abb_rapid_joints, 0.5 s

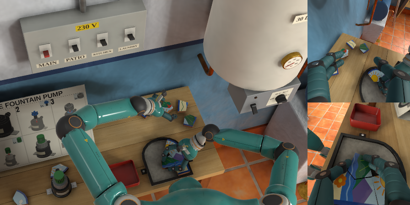R joints 65 40 -74 94 -76 48 -160, 379 40 25, -20 67 -72, 89 44 16, 33, tips 0 -25 145, 12 17 144, -12 31 147. L joints 99 58 -100 102 -90 23 -77, 550 48 176, 40 -57 -72, -82 -58 1, 72, tips 0 45 146, 12 -44 146, -12 -44 147. Torso joints 485. Base. Camera -480 273 1811, 54 -9 -84, -5 -100 7
T_ROB_R: MoveAbsJ [64.7,40.4,-73.8,94.5,-76.2,47.6,-160.0], vmax, fine, tool0;
T_ROB_R: g_MoveTo 32.6;
T_ROB_R: Set_thumb [0.0,-25.5,144.9];
T_ROB_R: Set_index [11.5,17.3,144.1];
T_ROB_R: Set_middle [-11.5,31.1,147.2];
T_ROB_L: MoveAbsJ [99.3,58.3,-99.7,101.7,-90.4,22.7,-77.3], vmax, fine, tool0;
T_ROB_L: g_MoveTo 72.2;
T_ROB_L: Set_thumb [0.0,45.3,145.5];
T_ROB_L: Set_index [11.5,-44.0,146.5];
T_ROB_L: Set_middle [-11.5,-44.1,146.6];
Set_torso [485.2];
Set_base [0.0,0.0,0.0];

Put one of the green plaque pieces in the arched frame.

T_ROB_R: MoveAbsJ [64.5,40.3,-73.8,94.2,-76.1,47.6,-160.2], vmax, fine, tool0;
T_ROB_R: g_MoveTo 36.9;
T_ROB_R: Set_thumb [0.0,-28.4,145.2];
T_ROB_R: Set_index [11.5,20.3,144.1];
T_ROB_R: Set_middle [-11.5,34.4,147.2];
T_ROB_L: MoveAbsJ [100.1,51.7,-97.4,101.8,-114.0,30.7,-47.5], vmax, fine, tool0;
T_ROB_L: g_MoveTo 72.1;
T_ROB_L: Set_thumb [0.0,45.4,145.5];
T_ROB_L: Set_index [11.5,-44.1,146.4];
T_ROB_L: Set_middle [-11.5,-44.2,146.6];
Set_base [0.1,0.0,0.0];
